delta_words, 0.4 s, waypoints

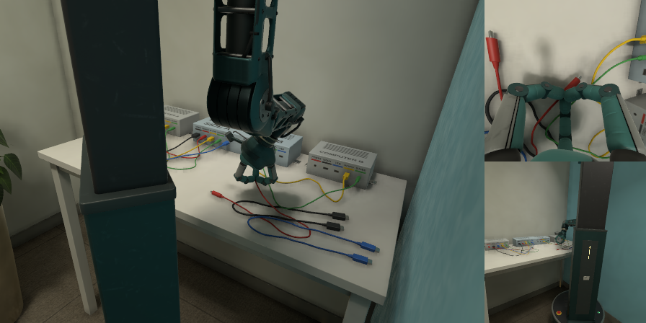R 60 419 769, 1 92 38, 89 -19 42, 1, tips 0 -10 135, 6 3 133, -9 5 136. Base. Camera 454, 2 43 90, 100 -5 0

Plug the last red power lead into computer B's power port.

R left 1 up 9 near 1 tipaway 0 close 1t500504496i498499499m507496495 B500500501
